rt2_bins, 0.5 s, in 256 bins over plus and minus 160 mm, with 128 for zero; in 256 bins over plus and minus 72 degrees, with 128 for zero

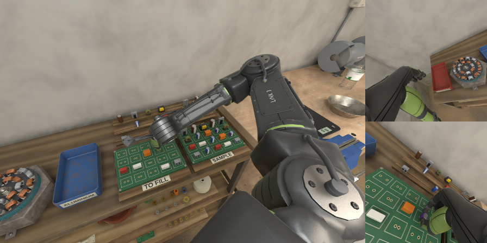R 448 -244 31, 0 0 -100, 93 -36 0, 4, tips 15 33 124, 16 58 125, 7 45 63, -10 42 56, -22 42 51. L 461 372 329, 0 0 -100, -100 0 0, 96, tips 15 12 123, 21 -106 124, 4 -106 125, -13 -107 122, -28 -104 102. Base. Head -42 43. Camera 83 -54 549, 54 -48 -69, -66 -75 0

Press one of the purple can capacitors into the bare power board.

0 127 127 124 131 128 125 255 131 144 118 131 112 117 128 128 129 128 129 127 128 128 128 128 128 128 128 128 128 0 128 128 128 128 128 128 128 128 128 128 128 128 128 128 128 128 128 128 128 128
